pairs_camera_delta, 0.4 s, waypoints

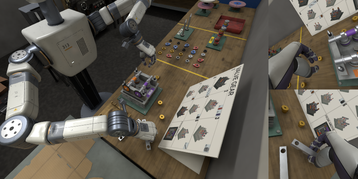R 57 208 606, 5 60 80, 99 -13 3, 13, tips 15 32 124, 24 61 125, 6 61 125, -10 40 60, -21 40 55. L 78 -150 754, 6 60 80, -95 -22 24, 12, tips 15 -33 125, 24 -60 126, 7 -60 125, -10 -41 66, -21 -39 60. Camera 657, -6 -59 -80

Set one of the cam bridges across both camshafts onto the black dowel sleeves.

R: position x=-17 y=-88 z=-45 rotation rx=-1.1 ry=-9.6 rz=-13.2 grip=-13 thumb thumb_x=+1 thumb_y=+14 thumb_z=-4 index index_x=-1 index_y=-7 index_z=-2 middle middle_x=+0 middle_y=-6 middle_z=-2 ring ring_x=+0 ring_y=+1 ring_z=-3 little little_x=+0 little_y=+0 little_z=-2 | L: position x=+0 y=+0 z=+0 grip=+1 thumb thumb_x=+0 thumb_y=+0 thumb_z=+0 index index_x=+0 index_y=+0 index_z=+0 middle middle_x=+0 middle_y=+0 middle_z=+0 ring ring_x=+0 ring_y=+0 ring_z=+0 little little_x=+0 little_y=+0 little_z=+0
